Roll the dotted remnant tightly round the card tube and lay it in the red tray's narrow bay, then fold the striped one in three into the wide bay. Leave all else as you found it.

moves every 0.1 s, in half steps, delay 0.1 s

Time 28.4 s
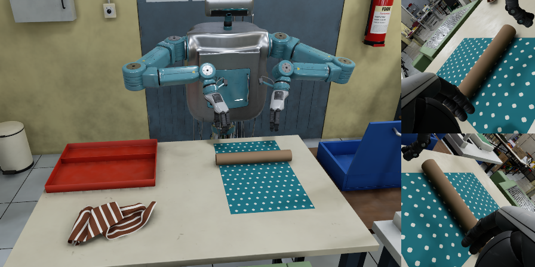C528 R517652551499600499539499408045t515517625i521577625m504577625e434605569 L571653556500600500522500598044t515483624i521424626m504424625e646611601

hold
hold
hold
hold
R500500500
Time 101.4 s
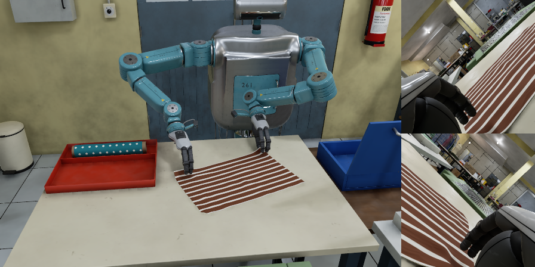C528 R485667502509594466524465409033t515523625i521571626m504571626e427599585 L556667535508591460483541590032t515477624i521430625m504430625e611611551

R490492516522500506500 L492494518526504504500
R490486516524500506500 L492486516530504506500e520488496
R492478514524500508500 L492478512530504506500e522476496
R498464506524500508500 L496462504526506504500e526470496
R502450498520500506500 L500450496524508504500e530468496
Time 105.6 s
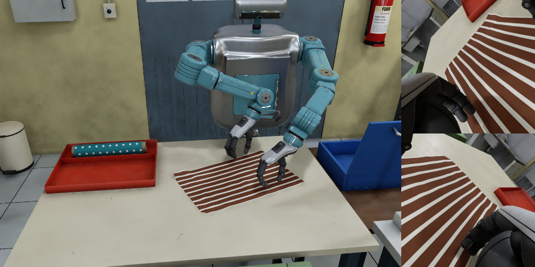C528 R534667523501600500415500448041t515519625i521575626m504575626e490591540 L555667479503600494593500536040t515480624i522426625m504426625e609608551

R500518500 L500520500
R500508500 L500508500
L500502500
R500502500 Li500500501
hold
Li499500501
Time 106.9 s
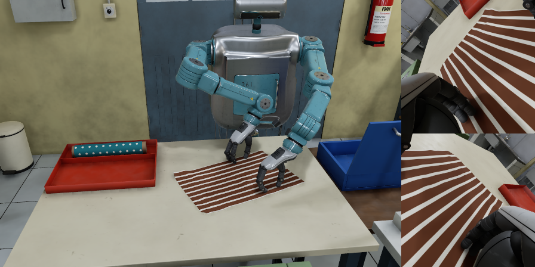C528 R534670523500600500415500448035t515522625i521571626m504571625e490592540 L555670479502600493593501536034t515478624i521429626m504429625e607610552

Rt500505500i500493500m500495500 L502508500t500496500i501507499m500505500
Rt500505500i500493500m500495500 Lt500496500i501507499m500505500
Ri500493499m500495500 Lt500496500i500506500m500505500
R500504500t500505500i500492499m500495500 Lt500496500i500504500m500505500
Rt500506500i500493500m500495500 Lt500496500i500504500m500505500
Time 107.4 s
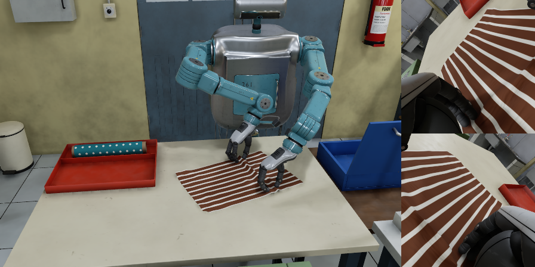C528 R534670523501600500415500447022t515527625i521562625m504565625e490592540 L555670479502600493593501536023t515473624i521436625m504436625e607610552

Rm500495500 Lt500495500i500505500m500505500
R498506498t500506500i500495500m500495500 Lt500495500i500505500m500505500
Rt500506500i500493500m500495500 Lt500495500i500505500m500505500
Rt500506500m500495500 Lt500494500i500506500m500505500
Rt500507499i500493499m500495500 Lt500494500i500506500m500505500
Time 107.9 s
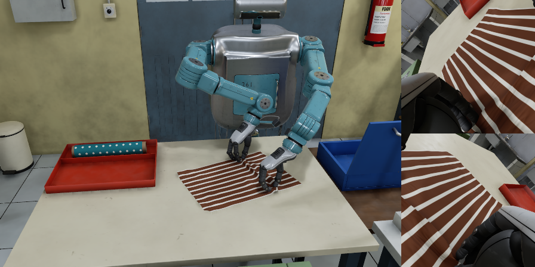C528 R534670523501600500415501447007t515533625i521554626m504557625e490592540 L555670479502600493593501536012t515469625i521441626m504443625e607610552

Rt500508499i500493498m500495500 Lt500493499i500507499m500505500
R498504500m500495500 Lt500494499i500507499m500505500
Rt500502500m500495500 Lt500494499i500507499m500505500
R498506500t500501499m500494500 Lm500505500
Rm500494499 Lt499494500m500506500
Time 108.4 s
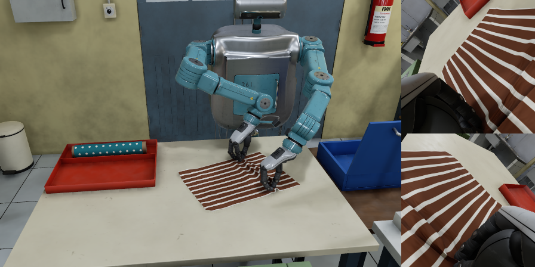C528 R534670523501600500415501447000t515536625i521550625m504552626e490592540 L555670479502600493593501536000t516464625i521448626m504449626e607610552

R500506500t501514496i499493498m500497498 L504506500t500488497i499508497m500504498
Rt503527490i498486494m501494496 Lt502475490i498516493m501509495
Rt504538482i497479488m501491493 L502508500t504464482i497522489m502514492
Rt504537482i497479489m501489494
Li498521489
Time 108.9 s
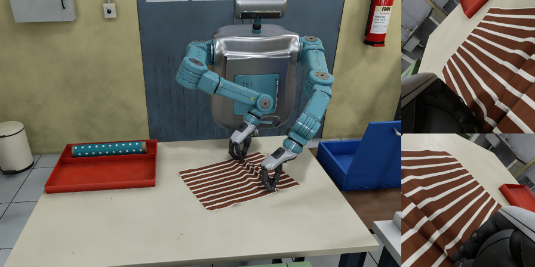C528 R534670523501600500415501447000t515539624i522549625m505550625e490592540 L555670479502600493593500536000t515460624i521453624m502451626e607610552

hold
hold
R498494502 L500498502t504466483
R498484504 L500486504
R498466506 L500470508i497521488
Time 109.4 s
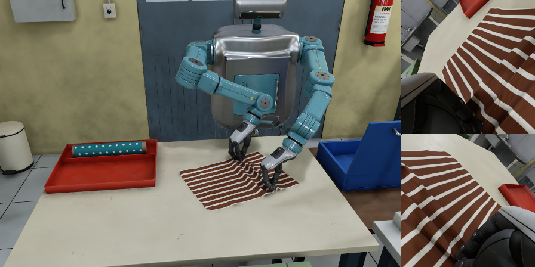C528 R533669524501600500415501447000t514540624i521549625m505550625e489592540 L555669480503600494593500536000t513457623i521453625m503457623e609609551

R500454510 L500456510
R500460512 L500460510
R500472508 L500472508
R498486502 L500486504m502507496
L500496502t502498499i499501499m501495501
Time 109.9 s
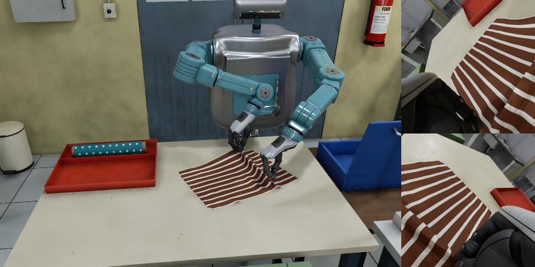C528 R533660526501600500415501448000t514540624i521549625m505550625e488587540 L555660482503600493593500536000t513455623i522452625m503457623e616606550

R500500500
Lt502496499i499503499
Lt502479490i498515493m500503498
Lt501487495i499511496m500501500
Lt500496498i500505498m499498501
Lt500501500i500502500m499496502
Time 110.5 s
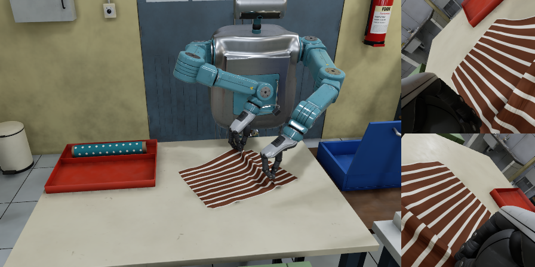C528 R533660526501600500415501448000t514540624i521549625m505550625e488587540 L555660482502600493593500536000t515455623i522448626m504453624e616606550

Lt500505500i500498500m499493502
L500502502t499514501i501488501m499485503
L500504504t500521500i502481500m500481501
L500504504t500519500i500481500m501482500
L500506504502500500500t500512500
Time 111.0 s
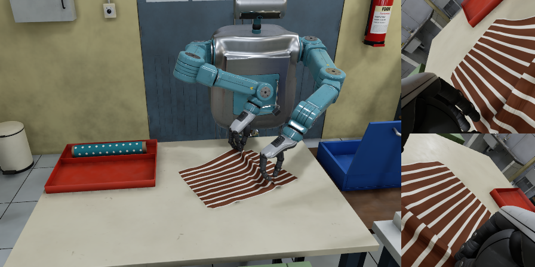C528 R533660526501600500415501448000t514540624i521549625m505550625e488587540 L555661482502600493593500536026t514474624i523432626m503434626e617606550

L500506506
L500506506i499499500
L500506506
L500510506502498502500t501499501
L500516506i499501499
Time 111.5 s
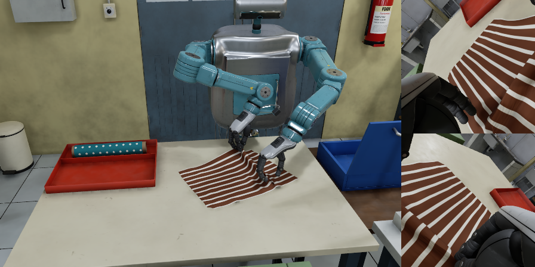C528 R533660526501600500415501448000t514540624i521549625m505550625e488587540 L555663484502600495593500536036t514479624i522428626m504428626e618607550

L500526502
L500532500
L498530500
L500522500
L500512500
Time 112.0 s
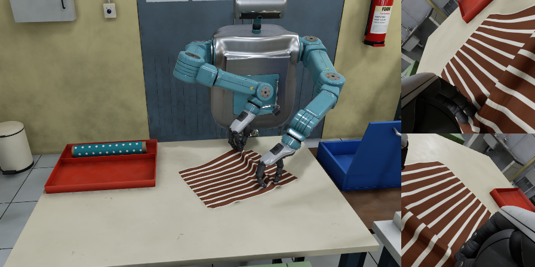C528 R533660526501600500415501448000t514540624i521549625m505550625e488587540 L555670484502600495593500537034t515478625i521429625m504428626e617611551

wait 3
L500504500
L500506500t500500499m500500499
hold
L500508500
hold
Lt500498501i500502501m500502501
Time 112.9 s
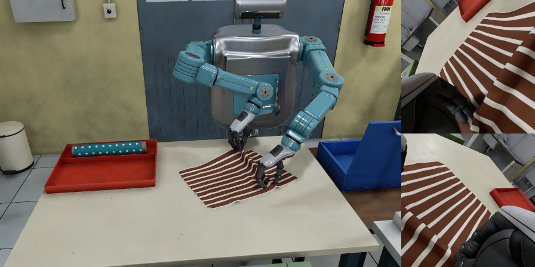C528 R533660526501600500415500448000t514540624i521549625m505550625e488587540 L555670484501600495593501537034t515478624i521429625m504429625e616611551

Lt500496501i500503501m500504501
L502508500
Lt500494500i500506500m500506500
Lt500493500i501507500m500506500
Lm500506500
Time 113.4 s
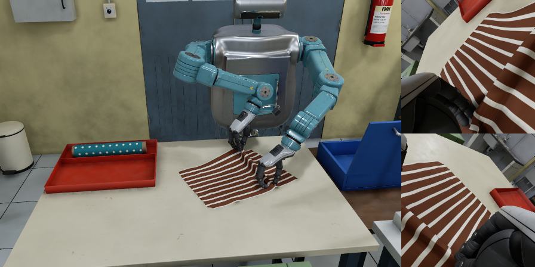C528 R533660526501600500415500448000t514540624i521549625m505550625e488587540 L555670484501600495593501537024t515474625i521434626m504435626e616611551

L502508502t500493500i500507500m500506500
Lt500493499i500507499m500506499
Lt501493499i500507499m500506499
Lt501494500i500507500m500506500
Li500505500m500505500
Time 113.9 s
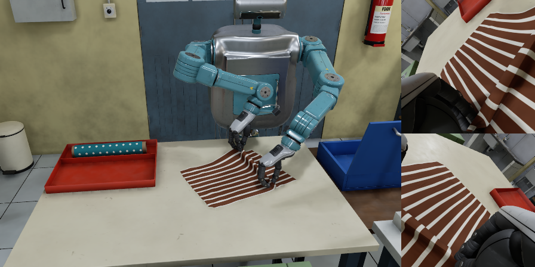C528 R533660526501600500415500448000t514540624i521549625m505550625e488587540 L555670484501600495593501537007t515466625i521443625m504444625e617611551

L502508500t500495500i500505500m500505500
Lt500494500i500507500m500505500
Lt500493499m500505500
Li500506499m500506500
Lt501488497i499507498m501504498
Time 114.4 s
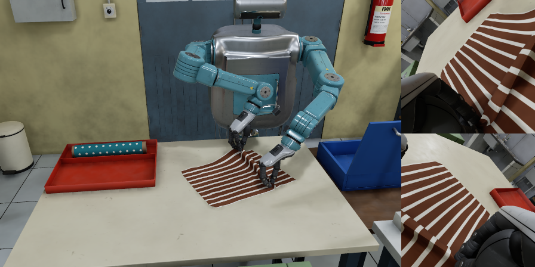C528 R533660526501600500415500448000t514540624i521549625m505550625e488587540 L555670484501600495593501537000t515463626i522447626m503449627e616611551

Lt502475490i498515493m501508495
L504508500t504463483i497523489m501512493
Lt504461480i497525487m501514492
Lt505462481
Lm504513493
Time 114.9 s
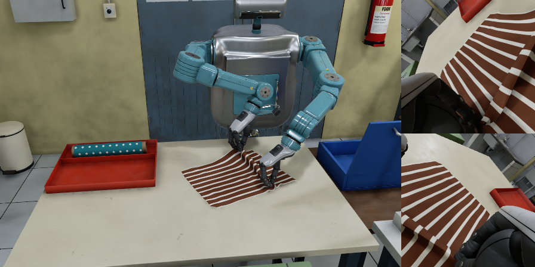C528 R533660526501600500415501448000t514540624i521549625m505550625e488587540 L555670484501600495593500537000t515462625i522448626m504449626e617611551

hold
Li497524488
hold
L500500500
L502498498
L504492498
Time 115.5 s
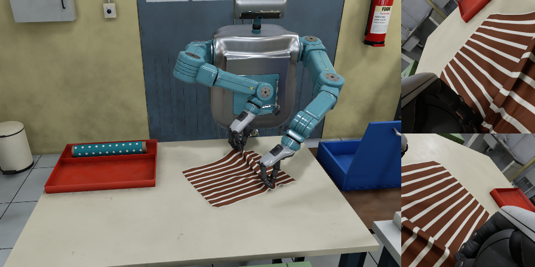C528 R533660526501600500415501448000t514540624i521549625m505550625e488587540 L555670484502600495593500537000t514461625i521448626m502451625e617611551

L504478498
L504468498
L502466498
L502470498
L500478500
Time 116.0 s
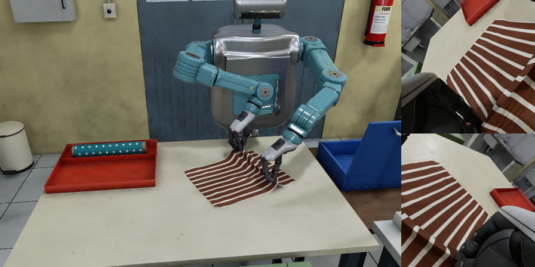C528 R533660526501600500415501448000t514540624i521549625m505550625e488587540 L556663484502600495593500537000t514461625i521448626m502451625e619608551

L502486500
hold
hold
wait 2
R496490498500498502500 L498490500500498500500
R492478494500494502500e494468504 L498476500500496502500
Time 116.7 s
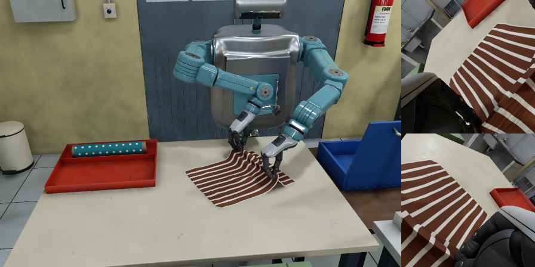C528 R533660526500600500415500447000t514540624i521549625m505550625e487587540 L556661484502600495593500537000t514461625i521448626m502451625e619607550

R484462492498488502500e486448508 L498460498500490504500
R478448488496484504500e476446512 L498446498500486506500
R474430484496480506500e464444519 L496428500500482508500
R470418482496476506500 L498414502500478508500
R472410484494472508500e459428533 L502408510498474510500
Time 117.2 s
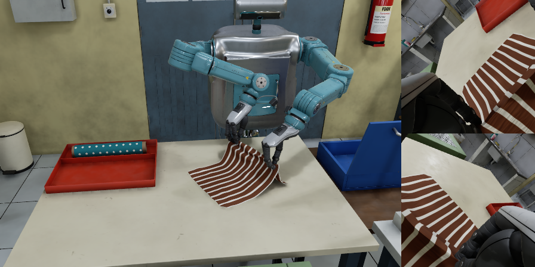C528 R528646522497600497423496436000t514540624i521549625m505550625e480572544 L555646483497600495588505548000t514461625i521448626m502451625e625598550

R476410486492472508500e465422539 L508410516498472510500e554448503
R486408490492472508500e465430541 L518408524496470510500
R492406496492470506500e465444541 L523402534494468508500
R498410502492470506500 L529410544494468508500
R502412502490470506500 L535412545494466508500
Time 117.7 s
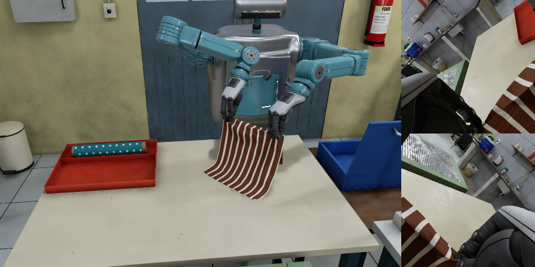C528 R523622520493599489443487419000t514540624i521549625m505550625e471556554 L558622490491599489571514569000t514461625i521448626m502451625e640583554

R504414504490470506500 L537414547494464508500
R504418506490470506500 L533418551494464506500
R500428506492470504500e465478537 L525428552492464506500
R496440502492472504500e463486535 L517440550492464506500
R492454500492472502500 L509454548494464504500
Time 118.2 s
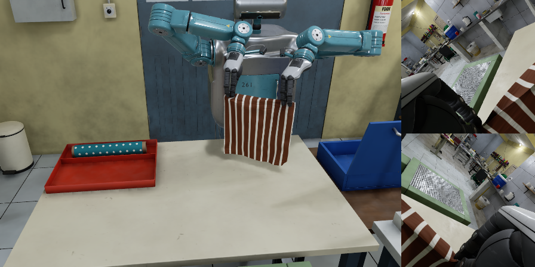C528 R524601520493597479468477408000t513540624i521548625m505551625e462550564 L567601502490597479545524586000t514461625i521448626m502451625e650570561

R490468500492472502500 L503466548494464502500
R484478498492472502500 L495478550494464502500
R482486498492472500500 L489486550494464502500e464456505
R482488496492474500500 L487490548494464500500
R482490498494476500500 L489490544494466500500
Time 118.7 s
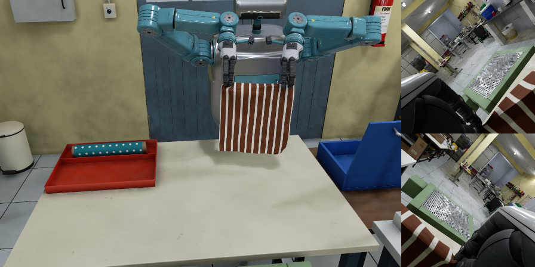C528 R520594520498595470492470405000t513540624i521548625m505551626e449555571 L566594515496595470514530594000t514461625i521448626m502451625e643559563

R486492498494480500500 L493492538496470500500
R488492498496482500500 L494492530496476500500
R492494498498488500500 L494494522498484500500
R494498500498492500500 L496496514498490500500
R498500500 L498498506500494500500
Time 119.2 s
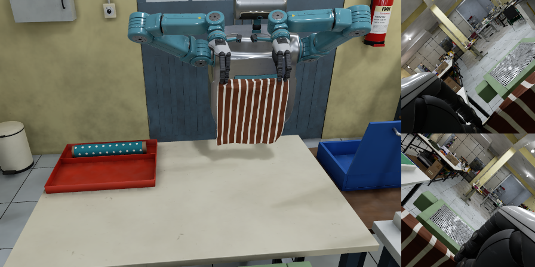C528 R517591519502594466507466406000t512540624i521547625m505551626e442560575 L565591523503594466493534594000t514461625i521448626m502451625e635554563

L500500502
hold
hold
B500499500
B499494500
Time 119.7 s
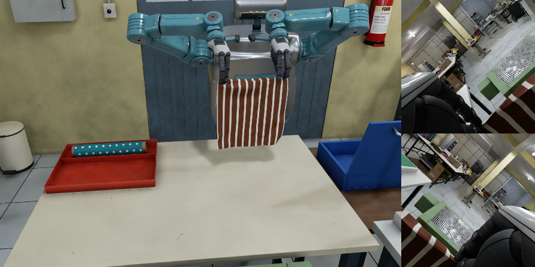C528 R517591519503594466508466406000t512540624i521547625m505551626e442560575 L565591524503594466492534594000t514461625i521448626m502451625e634554563

B497487500
B496478500
B495470500
B493463500
B492457500
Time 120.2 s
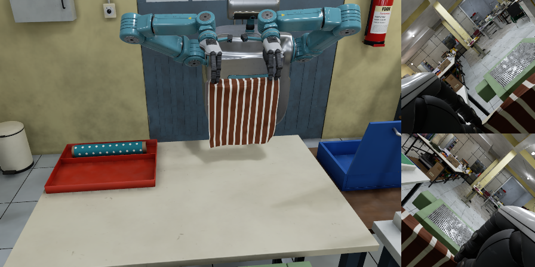C528 R506591520503594466508466406000t512540624i521547625m505551626e428560576 L554591525503594466492534594000t514461625i521448626m502451625e621554564

B491451500
B490446500
B489441500
B489437500
B488435500
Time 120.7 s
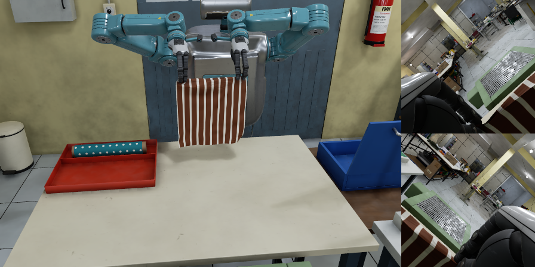C528 R477591523503594466508466406000t512540624i521547625m505551626e397560579 L524591528503594466492534594000t514461625i521448626m502451625e590554567

B488433500
B488432500
B488431500
B487432500
B487434500
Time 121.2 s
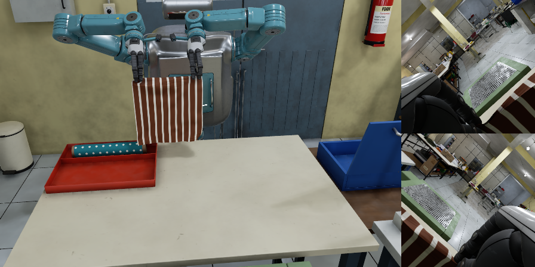C528 R438591527503594466508466406000t512540624i521547625m505551626e359560583 L486591531503594466492534594000t514461625i521448626m502451625e552554571

B488437500
B490441500
B490445500
B491450500
B492456500
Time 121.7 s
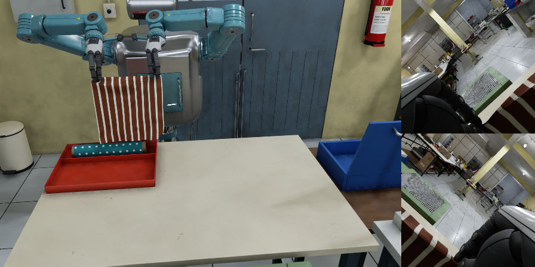C528 R405592530503594466508466406000t512540624i521547625m505551626e327560586 L452591534503594466492534594000t514461625i521448626m502451625e519554574

B493462500
B494469500
B496477500
B497485500
B499492500
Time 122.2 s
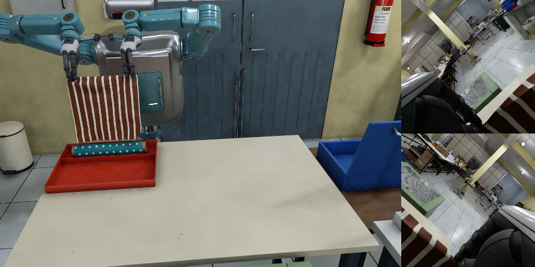C528 R386591532503594466508466406000t512540624i521547625m505551626e311560588 L434591536503594466492534594000t514461625i521448626m502451625e503554576

hold
hold
hold
hold
hold
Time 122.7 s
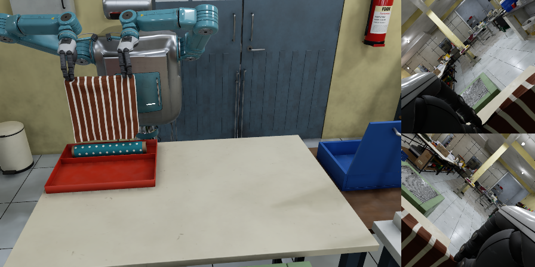C528 R386591532503594466508466406000t512540624i521547625m505551626e310560588 L433591536503594466492534594000t514461625i521448626m502451625e503554576

hold
hold
hold
hold
hold
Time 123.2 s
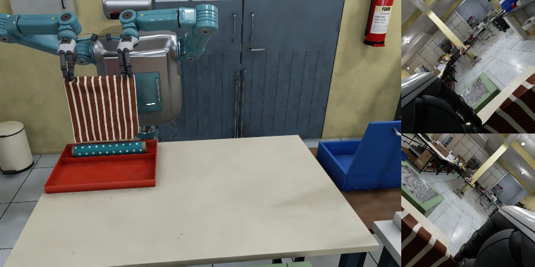C528 R386591532503594466508466406000t512540624i521547625m505551626e310560588 L433591536503594466492534594000t514461625i521448626m502451625e503554576

hold
R500502498 L500504498
R500506494 L500508494
R500512488 L500516490
R500518484 L500522486
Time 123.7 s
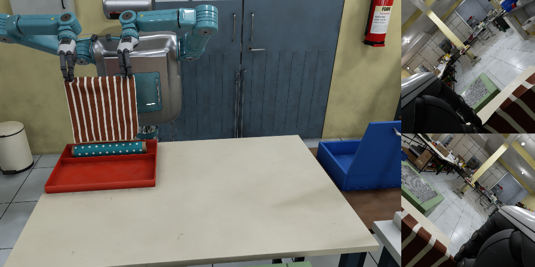C528 R386592531503594466508466406000t512540624i521547625m505551626e310561587 L433593536503594466492534594000t514461625i521448626m502451625e503555575

R500522482 L500528482
R502524478 L502530478
R502530470500498500500 L504534470
R503536462 L503538462
R503538456 L503540456
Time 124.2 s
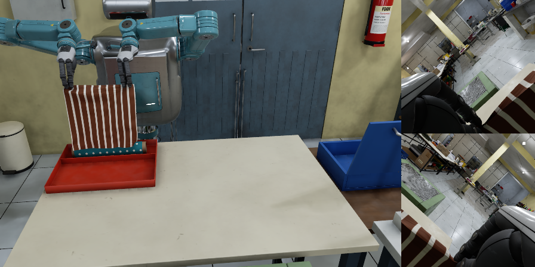C528 R386599525503594466509466406000t512540624i521547625m505551626e311565583 L433601529503594466492534594000t514461625i521448626m502451625e503560572

R503540454 L503542454
R503544454e512514478 L505542454e500526490
R505544452 L505544452e498522490
R505542452 L505544452
R505544452 L505544452
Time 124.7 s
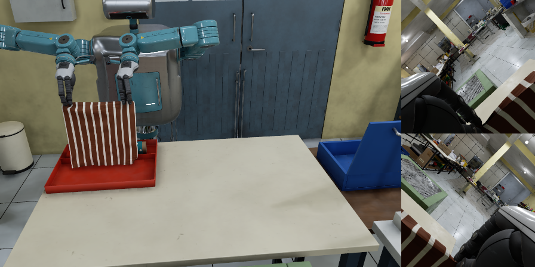C528 R387610513503594466509466406000t512540624i521547625m505551626e315569577 L434612517504594466492534594000t514461625i521448626m502451625e503567569

R503546450 L505546450
R505548448 L505548448
R505550444 L505550444
R505554442e526522472 L505552442e488534488
R505556440 L505554440e484536488
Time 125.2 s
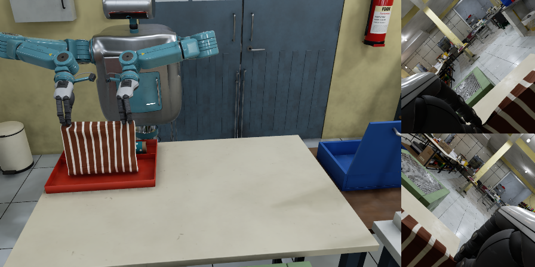C528 R388623499503594467509466406000t512540624i521547625m505551626e320575570 L436624503504594467492534594000t514461625i521448626m502451625e501577566

R505554440 L505554440e480536488
R505546446 L505548446
R503540458 L505540458
R502526476 L504526476
R502518496 L500520496
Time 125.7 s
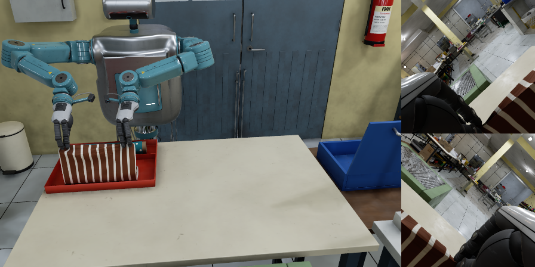C528 R390636485503594466509466406000t512540624i521547625m505551626e327581564 L437637490504594467492534594000t514461625i521448626m502451625e497585563

R498518516 L498518516
R496524530498500498500 L497524532498500500500
R495534540496500498500 L497532542496498500500
R495542548496500500500 L497538546496498500500e506512500
R495548552496500500500 L495544550496500500500e504516500
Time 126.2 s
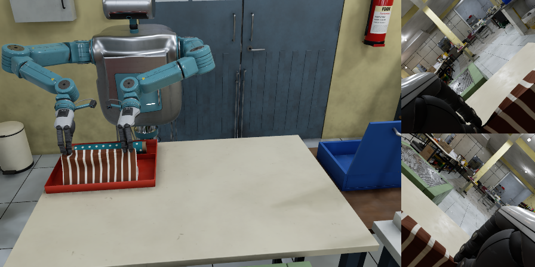C528 R389642491504593464509464407000t512540624i521547624m505551626e322586566 L436644496504593465491536593000t514461625i521448626m502451625e498588563

R495550552496500500500 L495548552494500500500e504522500
R495552552494500500500 L495550554e498528498
R495552552494500498500e488532508 L495548552496500500500e496528498
R495552552494500498500 L495548552494500498500
R497548550 L495544550494500498500
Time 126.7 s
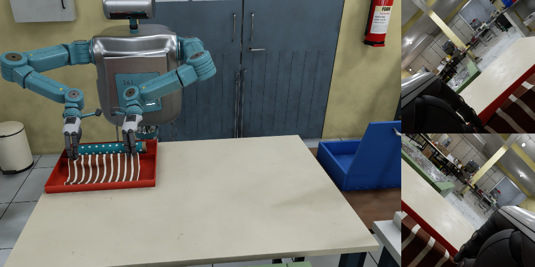C528 R388655505504591460509460409000t512540624i521547624m505551626e318595568 L435656509503592460491540591000t514461625i521448626m502451625e498595563

R497542544496500500500 L497540544496500498500
R497532534496500500500 L497532534496500500500
R498522524496500500500 L498522524
R498514514 L498512514
L500506506
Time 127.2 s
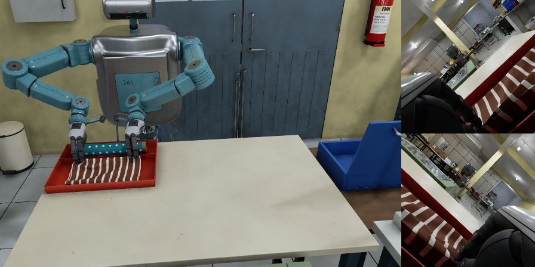C528 R387664514504590456509456411000t512540624i521547624m505551626e317601570 L434664519504590457492544590000t514461625i521448626m502451625e497601563

hold
R500500500
L500500500
hold
Rt506530485i498483491m499491494 Lt505466484i498521490m503509495
Rt504515493i499496497m499499497 Lt503482492i499508496m502501497
Rt503497499i500511501m499509499 Lt501502498i500492500m501490500
R500498502502500500500t503490500i500516501m500512500 L500498502t501509499i500489499m501488500
